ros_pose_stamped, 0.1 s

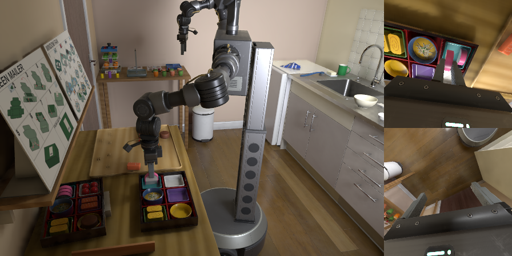R 364 -483 348, 0 0 -100, 0 100 0, 110. L 335 629 91, 0 0 -100, 29 -96 0, 17. Base. Camera 79 1567 753, 9 -90 -43, -99 -11 2
right_pose: {position: {x: 0.3643, y: -0.4827, z: 0.3482}, orientation: {x: 0.000, y: 1.000, z: 0.000, w: 0.000}}
right_gripper: {position: 0.1100}
left_pose: {position: {x: 0.3348, y: 0.6294, z: 0.0908}, orientation: {x: 0.989, y: 0.149, z: -0.002, w: 0.000}}
left_gripper: {position: 0.0166}
base: {forward: 0.0000, left: 0.0000, turn_left: 0.000}

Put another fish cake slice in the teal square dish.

right_pose: {position: {x: 0.3646, y: -0.4829, z: 0.3481}, orientation: {x: 0.000, y: 1.000, z: 0.000, w: 0.000}}
left_pose: {position: {x: 0.3349, y: 0.6284, z: 0.0714}, orientation: {x: 0.989, y: 0.149, z: -0.003, w: 0.000}}
left_gripper: {position: 0.0161}
